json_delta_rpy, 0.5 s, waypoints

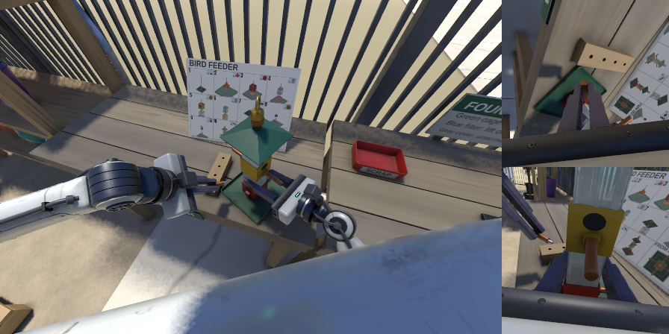R 426 -89 97, 79 56 -24, 58 -82 0, 52. L 416 40 103, 39 -45 -81, 92 12 38, 11. Base. Head -12 54. Camera 142 -15 541, 58 -12 -81, -21 -98 0

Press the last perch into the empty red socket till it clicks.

{"right": {"position": {"x": 0.4, "y": 0.1, "z": 0.0}, "grip": 0.35}, "left": {"position": {"x": -57.4, "y": -23.9, "z": -48.5}, "rotation": {"roll": -11.4, "pitch": 16.3, "yaw": 19.0}, "grip": 0.00}}
